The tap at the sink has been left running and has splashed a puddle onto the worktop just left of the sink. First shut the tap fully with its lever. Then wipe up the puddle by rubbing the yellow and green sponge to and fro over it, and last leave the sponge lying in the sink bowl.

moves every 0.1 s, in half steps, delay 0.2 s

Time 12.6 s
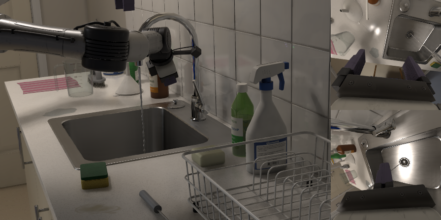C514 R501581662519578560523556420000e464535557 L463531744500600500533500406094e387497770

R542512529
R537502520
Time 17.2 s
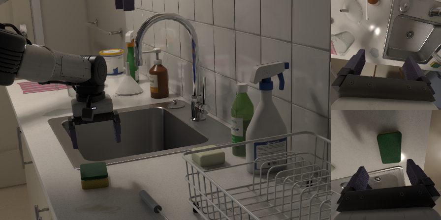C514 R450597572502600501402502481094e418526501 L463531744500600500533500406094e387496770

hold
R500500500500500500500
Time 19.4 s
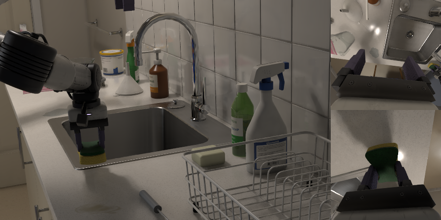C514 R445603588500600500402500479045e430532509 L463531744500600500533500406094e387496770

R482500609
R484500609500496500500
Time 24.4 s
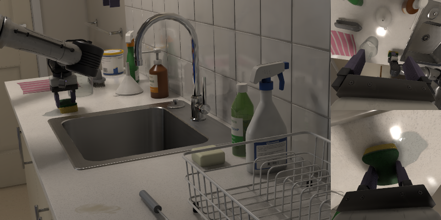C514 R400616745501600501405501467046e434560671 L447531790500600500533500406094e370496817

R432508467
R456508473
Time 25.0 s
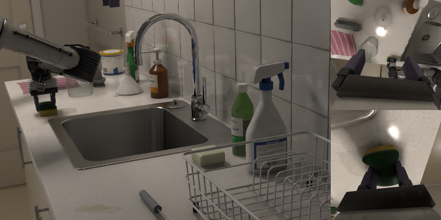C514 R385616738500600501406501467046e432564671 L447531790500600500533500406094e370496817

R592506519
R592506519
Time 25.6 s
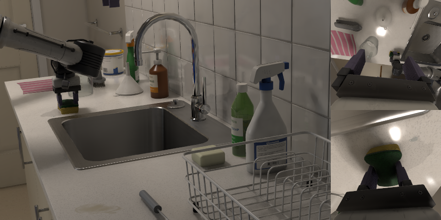C514 R406616743499600500406499467046e436560667 L447531790500600500533500406094e370496817

R454508470
R431508462
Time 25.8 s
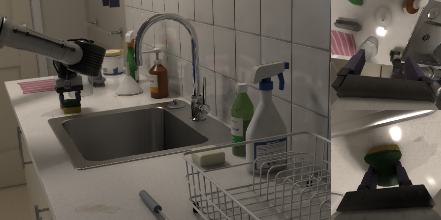C514 R406616742499600500406499467046e437559667 L447531790500600500533500406094e370496817

R415508460
R415508460
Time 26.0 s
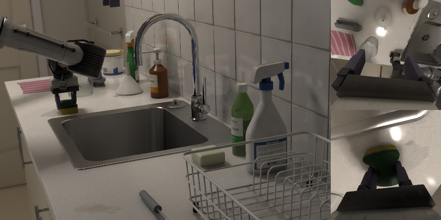C514 R402616739500600501405500467046e437560666 L447530790500600500533500406094e370496817

R432508467
R456508474
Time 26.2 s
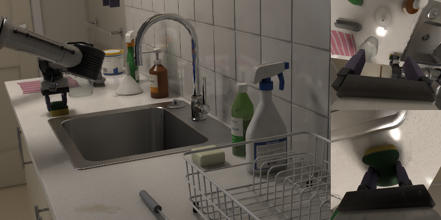C514 R393616736501600501405501467046e436562666 L447531790500600500533500406094e370496817

R488508484
R519508495
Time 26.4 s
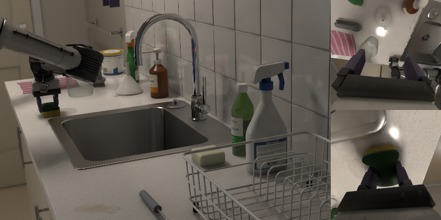C514 R387616733501600501406501467046e435564666 L447531790500600500533500406094e370496817

R552508506
R577508513
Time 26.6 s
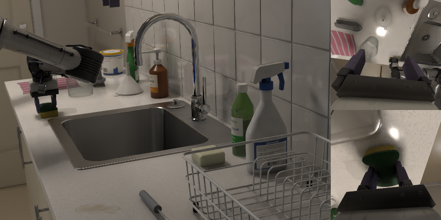C514 R387616733500600501406501467046e434564666 L447531790500600500533500406094e370496817

R592506521
R589506525
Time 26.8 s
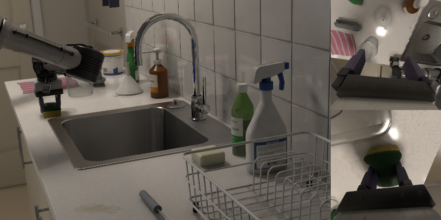C514 R392616734499600500406499467046e436563665 L447531790500600500533500406094e370496817

R570506520
R551506512
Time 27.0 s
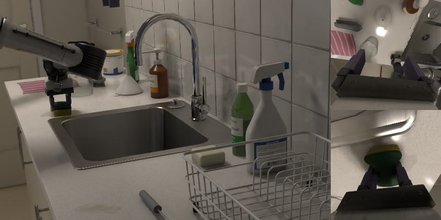C514 R401616736499600500406499467046e437561663 L447531790500600500533500406094e370496817

R530506505
hold
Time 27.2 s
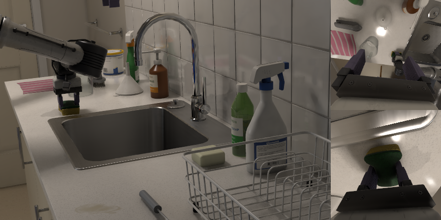C514 R407616738499600500406499467046e438559663 L447531790500600500533500406094e370496817

hold
hold
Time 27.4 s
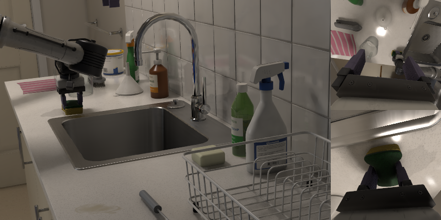C514 R409616739499600500406499467046e439559663 L447531790500600500533500406094e370496817

R510480489
R518452477
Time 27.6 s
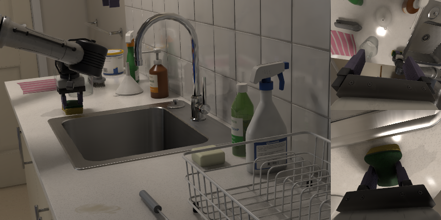C514 R409616739499600500406499467046e439559663 L447531790500600500533500406094e370496817

R532438455
R541440436
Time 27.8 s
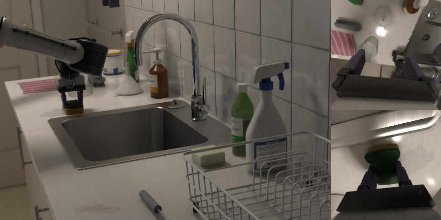C514 R410613738499600500406499467046e439558662 L447531790500600500533500406094e370496817

R550460417
R556482408
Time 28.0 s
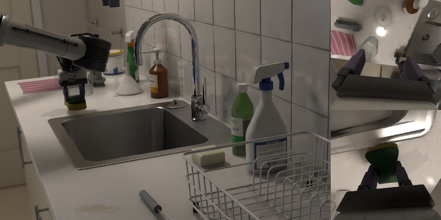C514 R414607732500600500406500467045e442554658 L447531790500600500533500406094e370496817

R556496404
R556500404
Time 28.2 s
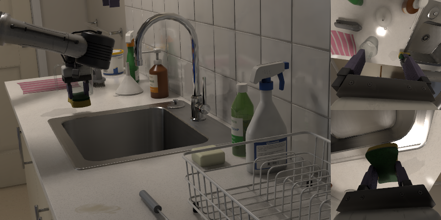C514 R419603723500600500406500467045e446551649 L447531790500600500533500406094e370496817

R556500404
R556502406
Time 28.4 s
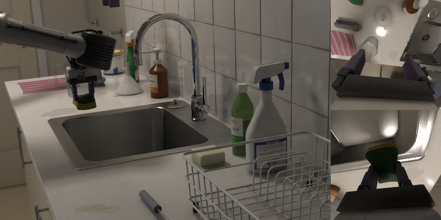C514 R425603713500600500406500467045e448549638 L447531790500600500533500406094e370496817

R556512406
R553526411
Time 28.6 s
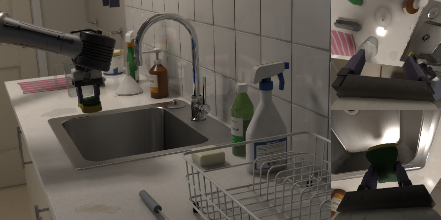C514 R431603703500600500406500467045e449548626 L447531790500600500533500406094e370496817

R545552422
R536576441
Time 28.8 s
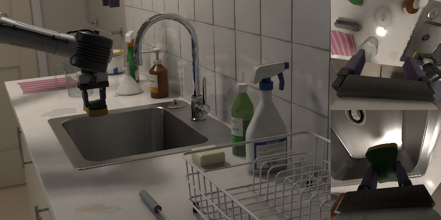C514 R437604693500600500406500467045e448546615 L447531790500600500533500406094e370496817

R522596465
R509606483
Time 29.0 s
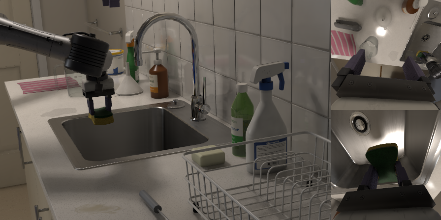C514 R442611686500600500406500467045e446547607 L447531790500600500533500406094e370496817

R501610496
R498610498
